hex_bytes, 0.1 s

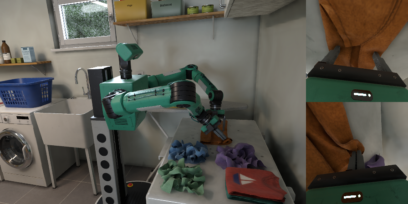R 362 521 1078, 66 70 -27, 64 -71 -28, 2. L 358 533 1235, -9 97 -24, 94 0 -35, 95. Base. Camera 551, -2 26 97, 100 6 0

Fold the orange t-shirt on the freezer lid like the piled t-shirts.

7FF7FD7FD800800800FFF80080080080080080023F800800800
